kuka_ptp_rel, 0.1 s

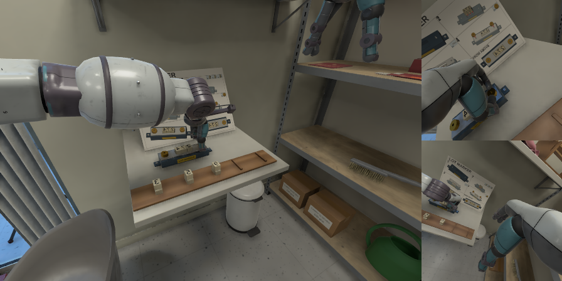R joints 149 75 -66 114 -89 101 -142, 593 -407 371, 0 0 -100, 100 0 0, 119, tips 21 -14 152, 30 130 154, 6 130 155. L joints 141 12 -106 89 67 -68 82, 835 -158 31, 0 0 -100, -100 5 0, 9, tips 26 -37 133, 27 -76 136, 9 -56 78. Torso joints 275. Camera 265 -27 398, 82 -26 -51, -30 -96 0

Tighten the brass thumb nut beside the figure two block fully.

R: PTP_REL {A1 -0.01, A2 0.08, A3 0.02, A4 0.00, A5 0.03, A6 -0.03, A7 -0.05}
L: PTP_REL {A1 0.02, A2 -0.05, A3 0.00, A4 0.00, A5 0.00, A6 -0.04, A7 0.02}
L: GRIP(0.0)
